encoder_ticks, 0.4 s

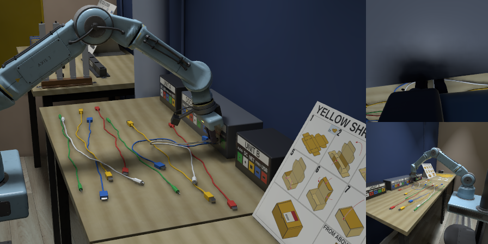R joints 2 50 -4 76 -5 47 -21, 726 -47 48, 25 0 -97, 0 -100 0, 10. Torso joints 407. Base. Camera 126 -1444 608, 32 89 -32, 94 -34 0
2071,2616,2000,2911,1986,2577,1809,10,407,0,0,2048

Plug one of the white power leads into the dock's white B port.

2071,2621,2001,2902,1987,2569,1810,0,407,0,0,2048
